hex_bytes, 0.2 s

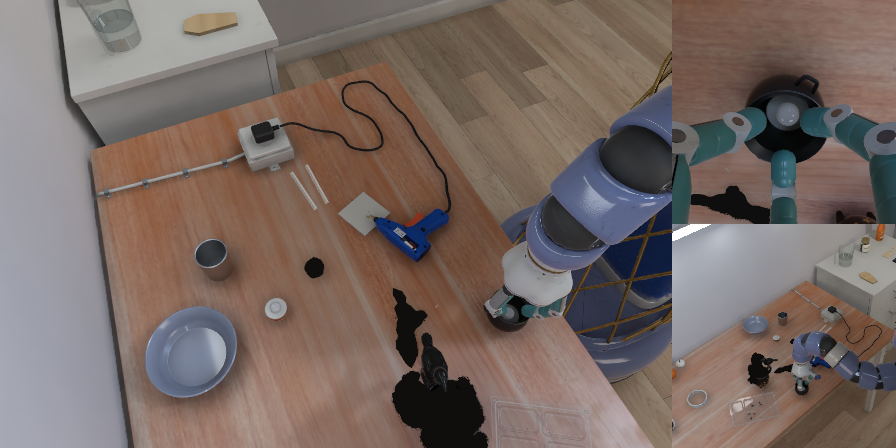R 247 676 275, 0 100 1, -7 1 -100, 27, tips 0 -22 147, 19 11 146, -19 10 147. Camera 738, -3 85 53, 100 4 0

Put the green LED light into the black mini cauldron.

8077FD7DF800800800C808008117F7800800800800800800
